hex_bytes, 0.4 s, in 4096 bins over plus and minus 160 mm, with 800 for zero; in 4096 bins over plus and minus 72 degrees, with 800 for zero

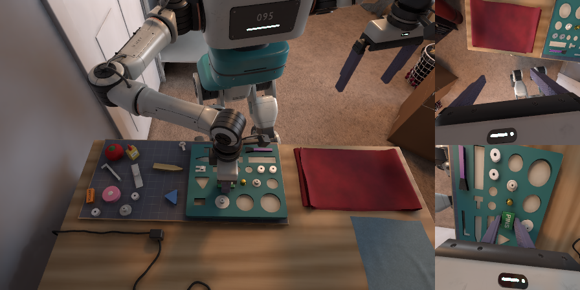R 23 660 316, 0 100 0, -2 0 -100, 39. L 393 453 510, 0 100 0, -97 0 -23, 128. Camera 702, 0 83 56, 100 0 0

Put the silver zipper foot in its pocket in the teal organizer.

78D78F6CD7FF7FF738D6B800800800800800800000
